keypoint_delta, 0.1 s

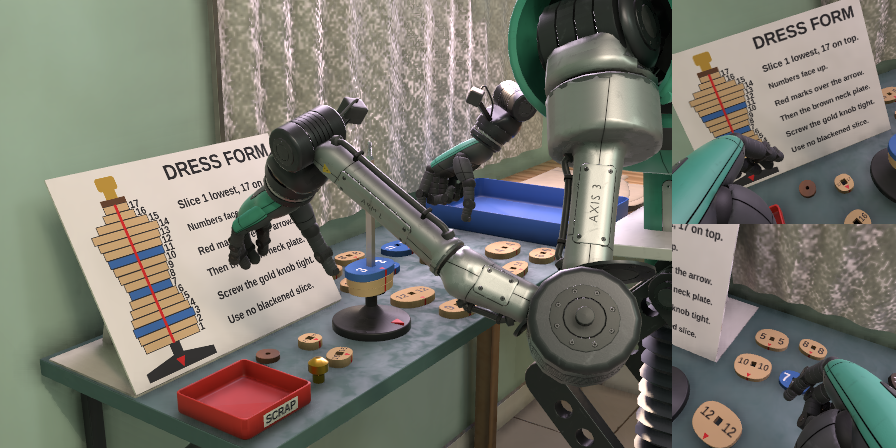R 173 371 1365, -15 89 -44, -80 16 59, 46, tips 15 4 125, 15 89 125, 6 43 74, -10 41 66, -21 39 60. L -60 323 996, 24 92 31, 79 0 -62, 96, tips 15 12 123, 21 -106 124, 4 -106 125, -13 -107 122, -28 -104 102. Camera 496, -1 27 96, 100 2 0

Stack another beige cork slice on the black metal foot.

R534510545506497496498500500t500500500i500501500m500500500r500500500l500500499 L500500500
